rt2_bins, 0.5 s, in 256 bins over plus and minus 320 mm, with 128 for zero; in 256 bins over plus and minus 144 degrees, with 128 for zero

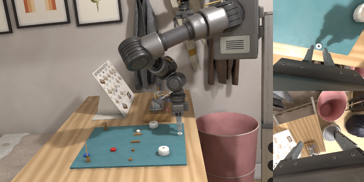R 380 -400 410, -1 0 -100, -97 -23 0, 110. L 281 259 44, 0 0 -100, 24 -97 0, 31. Base. Camera -57 1492 575, 38 -89 -26, -92 -37 -10

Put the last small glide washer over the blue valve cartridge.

0 128 128 128 128 128 128 0 128 128 120 128 128 128 184 128 128 128
